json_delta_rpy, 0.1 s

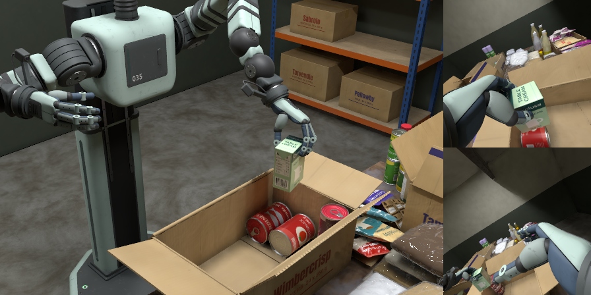R 441 -373 464, 46 88 -11, 89 -46 4, 81, tips 13 -10 103, 18 89 104, 3 90 105, -11 90 102. L 651 -9 305, 22 -36 -91, -91 -40 -6, 40, tips 13 -13 104, 17 -65 106, 3 -68 105, -11 -71 102. Camera 1273 -862 879, -62 63 -48, 71 70 0

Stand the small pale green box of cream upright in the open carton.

{"left": {"position": {"x": 1.2, "y": -18.9, "z": -13.2}, "rotation": {"roll": -0.1, "pitch": 0.0, "yaw": -2.9}, "grip": 0.31}}
